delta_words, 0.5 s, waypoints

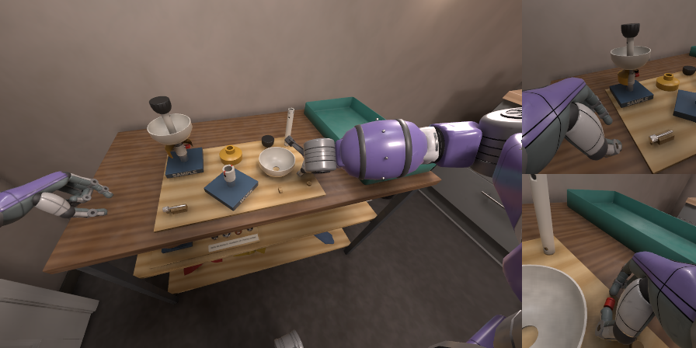R 155 437 424, -23 94 25, 74 0 67, 12, tips 18 27 108, 17 65 108, 6 45 65, -10 43 58. L -354 328 219, 46 86 22, 20 14 -97, 15, tips 15 -26 124, 15 -68 126, 6 -44 74, -10 -40 66. Base. Head -24 47. Camera 447, 0 73 68, 100 0 0

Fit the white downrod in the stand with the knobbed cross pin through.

R up 49 tipaway 0 open 4t499498499i500504500m500499508r500498507 L right 0 open 1t500501500i500500500m500500501r500500500 B500500500 E500500
